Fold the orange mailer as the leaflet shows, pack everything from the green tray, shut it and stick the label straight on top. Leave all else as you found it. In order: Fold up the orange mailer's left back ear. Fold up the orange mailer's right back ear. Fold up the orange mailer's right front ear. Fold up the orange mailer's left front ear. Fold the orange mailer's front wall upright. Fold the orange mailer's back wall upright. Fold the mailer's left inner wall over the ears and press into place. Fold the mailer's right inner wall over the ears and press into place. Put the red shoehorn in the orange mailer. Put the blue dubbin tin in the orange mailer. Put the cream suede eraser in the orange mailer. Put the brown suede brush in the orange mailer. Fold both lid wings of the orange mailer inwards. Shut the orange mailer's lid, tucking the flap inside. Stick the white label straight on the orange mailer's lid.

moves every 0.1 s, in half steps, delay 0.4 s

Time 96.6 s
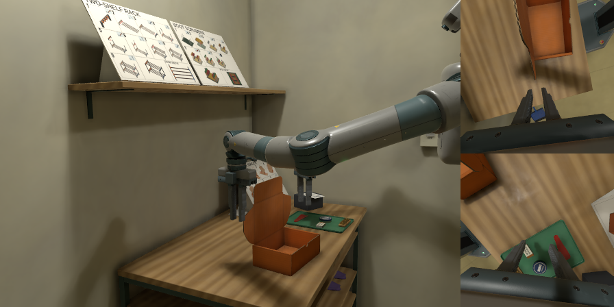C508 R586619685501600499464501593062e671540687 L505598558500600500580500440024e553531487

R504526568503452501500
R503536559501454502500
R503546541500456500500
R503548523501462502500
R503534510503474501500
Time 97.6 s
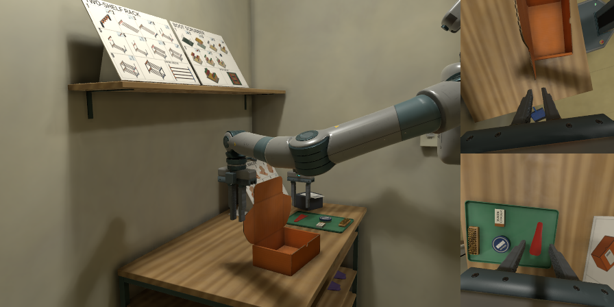C508 R587630709500600500419500558062e667540686 L504598558500600500580500440024e553531487

hold
hold
hold
hold
R503496496
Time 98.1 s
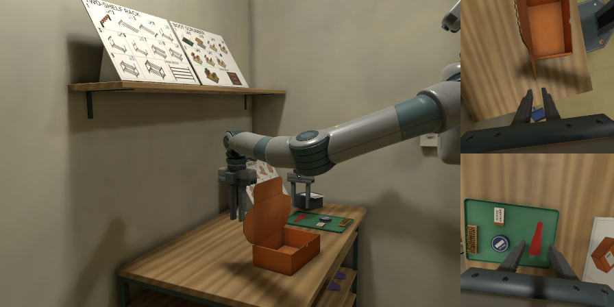C508 R587631709500600500418500557062e666540686 L505598558500600500580500440024e553531487

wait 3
R502518499500504500497
R502540499500508500500
R501550497500508500500
R504548498501508502500
R504540498
R504536498
R504534498
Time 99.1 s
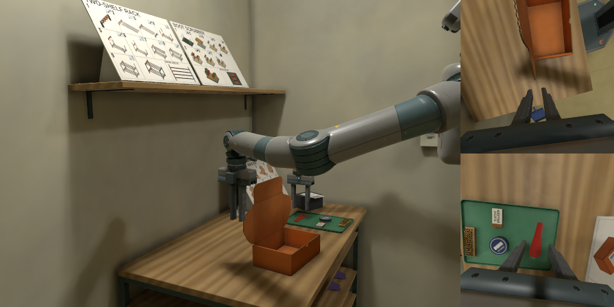C508 R587636708501600500420501560059e665542683 L505598558500600500580500440024e553531487

R502532499
R501520497
hold
hold
R504498498
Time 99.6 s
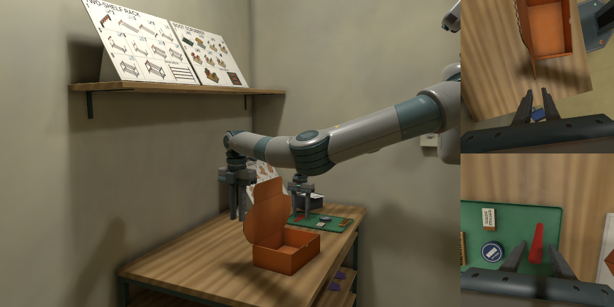C508 R587644709500600500421500561059e663546680 L505598558500600500580500440024e553531487

R504498498
hold
R501498497500500500494
hold
R501496497500500500494
hold
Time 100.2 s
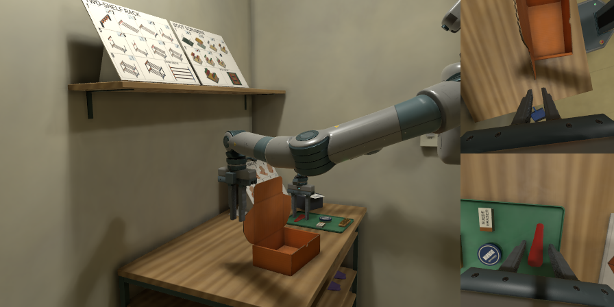C508 R587646708500600500421500561059e662547679 L505598558500600500580500440024e553531487

R504496498500500500494
hold
R504498498500500500494
hold
R501498497500500500494
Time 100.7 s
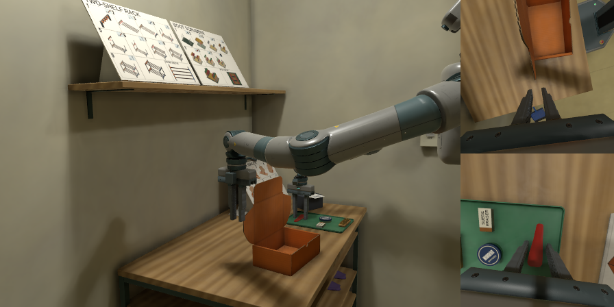C508 R587646708500600500421500561041e662547679 L505598558500600500580500440024e553531487

hold
hold
hold
R504492498500500500494
R504482498
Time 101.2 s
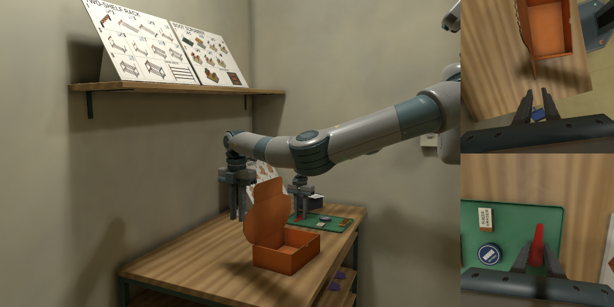C508 R587646708500600500421500562033e662547679 L505598558500600500580500440024e553531487

R504468498
R502454499
R504454498
R501468497e497482506
R504484498
hold
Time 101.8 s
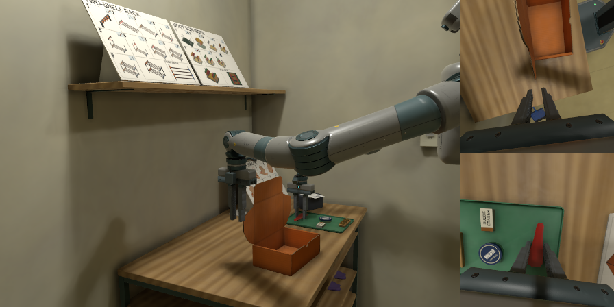C508 R587644708500600500421500561033e663546680 L505598558500600500580500440024e553531487

hold
hold
R502460495
R501426484
R500404457
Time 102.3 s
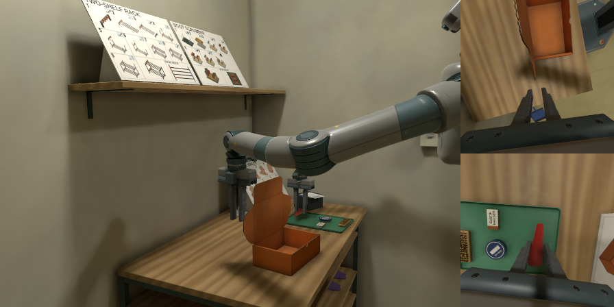C508 R587638708500600500421500562033e664543683 L505598558500600500580500440024e553531487

R502406425500498500500
R501432394
R501458371
R500482360e492508493
R499494354
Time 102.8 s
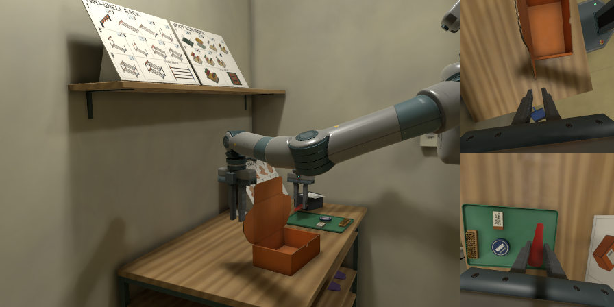C508 R587629706500600500421499562033e668540686 L505598558500600500580500440024e553531487

R501498353
R501500353
R501498353
R499498354497498499500
R499498354
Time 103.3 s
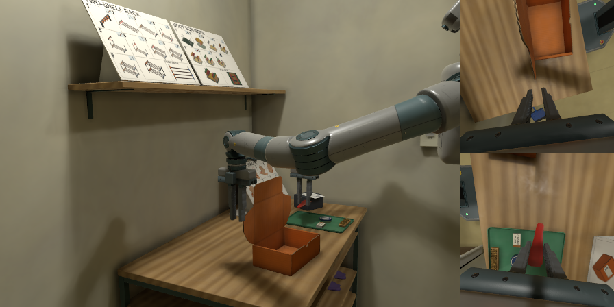C508 R586621679500600501421499561033e670540687 L505598558500600500580500440024e553531487

R499498354
R497498355
R491498356e436524445
R477498359
R463498364
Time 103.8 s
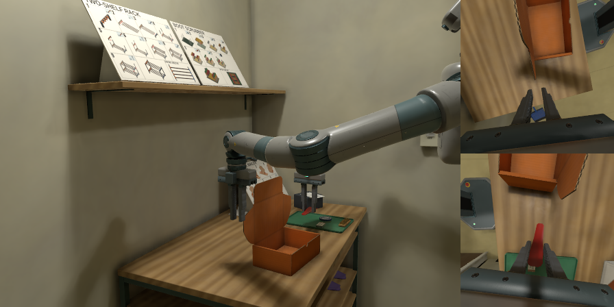C508 R586621652500600500420500561033e665544683 L505598558500600500580500440024e553531487

R446498370500498500500 L502498499
R432498377
R418498385
R413502392
R421524408
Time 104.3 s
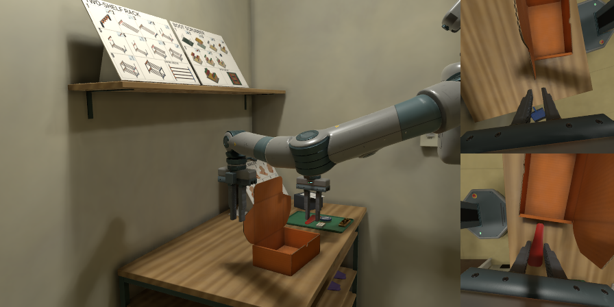C508 R582621622500600500420500560033e652550671 L505598558500600500580500440024e553531487

R438554428
R463584458
R484600481
R498594496
R504578503
